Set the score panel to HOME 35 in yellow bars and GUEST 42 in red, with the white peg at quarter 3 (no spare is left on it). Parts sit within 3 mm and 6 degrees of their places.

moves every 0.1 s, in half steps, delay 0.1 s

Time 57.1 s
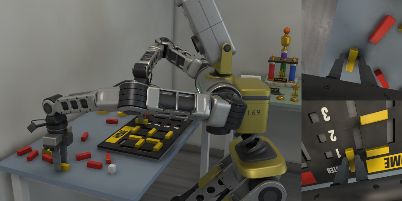C518 R496636595500600500460500408015e520569662 L430644511500600500527500596033e494575482

R496492413e442472424
R497502411e445478421
R497506423e455488430
R498510446
R498512467
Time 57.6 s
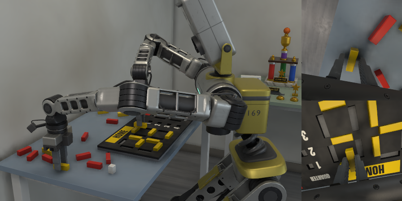C518 R495633575500600501460501409015e507563644 L430644511500600500527500596033e494575482

R499508484
hold
R500500500
hold
R501502502
R501512502
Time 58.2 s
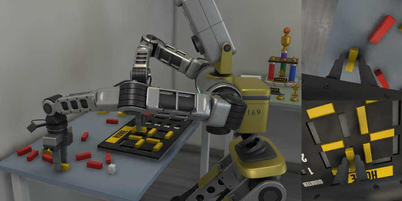C518 R495635570500600500460500409015e504563640 L430644511500600500527500596033e494575482

R501522502503500501500
R500524500
R500518500
R500514500
R500512500
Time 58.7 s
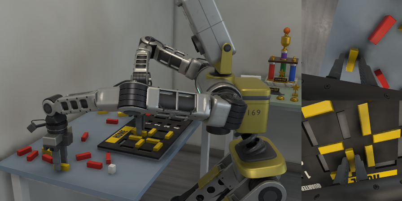C518 R495639570499600501460501409015e503565639 L430644511500600500527500596033e494575482

R500508500
hold
hold
R500502500500500500518 L500500500500500500467
hold
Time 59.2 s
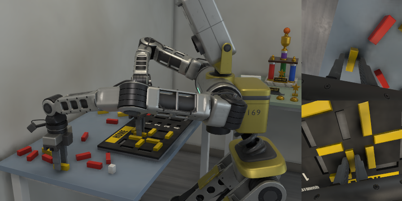C518 R495641570499600501460501409015e502566638 L430644511500600500527500596033e494575482

R500500500
hold
R500488500 L500498500
R500468500 L500492500
R499458504 L500476500500492500500
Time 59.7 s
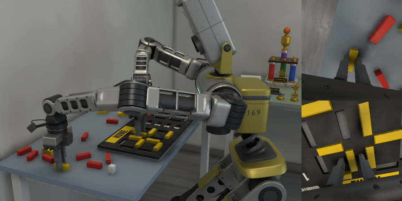C518 R495640570499600501460501408033e503566639 L430644511500600500527500596015e494575482

R497462509 L503456501500478500500
R495470516 L512442511500468500500
R491474524e519488521 L524438524500464500500
R490480528e521492525 L539448536500464500500
R489484531e519498527 L552464544499462498500
